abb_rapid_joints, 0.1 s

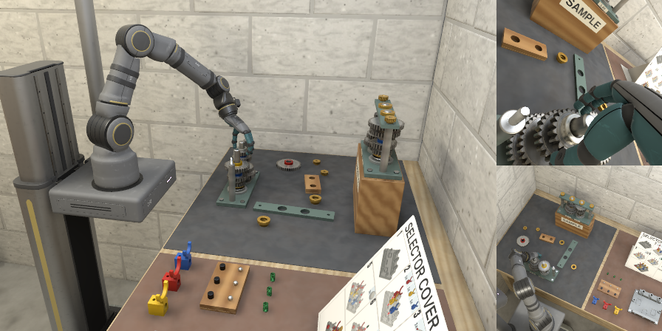R joints -66 19 -18 112 -39 55 110, 394 234 956, 0 0 -100, 80 -59 0, 59, tips 13 3 105, 20 75 105, 6 75 105. Torso joints 555. Base. Camera 669 -1031 1478, -18 89 -41, 98 20 0
MoveAbsJ [-65.8,18.5,-17.9,111.6,-39.5,54.6,109.9], vmax, fine, tool0;
g_MoveTo 58.9;
Set_thumb [12.7,3.4,104.6];
Set_index [20.2,74.8,105.4];
Set_middle [6.0,74.9,105.5];
Set_torso [554.9];
Set_base [0.0,0.0,0.0];

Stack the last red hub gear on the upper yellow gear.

MoveAbsJ [-64.8,16.2,-17.6,108.7,-38.9,56.9,104.0], vmax, fine, tool0;
g_MoveTo 58.5;
Set_thumb [12.7,3.6,104.6];
Set_index [20.2,75.0,105.4];
Set_middle [5.0,74.9,105.5];
